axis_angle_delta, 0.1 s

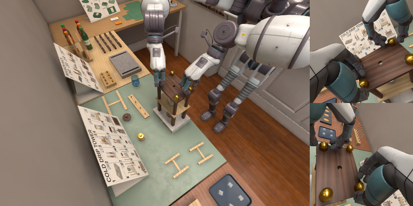R 759 -105 332, 1 -1 -100, 60 80 0, 32, tips 21 32 153, 33 84 154, 9 84 154. L 673 29 333, 0 -1 -100, -100 -5 0, 32, tips 21 -32 153, 33 -84 154, 9 -84 154. Base. Camera 1063 317 861, -31 -49 -82, -81 58 -4

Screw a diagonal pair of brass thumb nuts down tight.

right position: 0.1 -0.1 -0.2; rotation: 0.02 0.02 1.00 19.5; thumb: 0.0 0.0 0.0; index: 0.0 0.0 0.0; middle: 0.0 0.0 0.0
left position: 0.0 0.0 -0.1; rotation: 0.04 -0.01 1.00 19.5; gripper: 3.1; thumb: 0.0 0.0 0.0; index: 0.0 0.0 0.0; middle: 0.0 0.1 0.0
base: 0.0 0.0 0.0
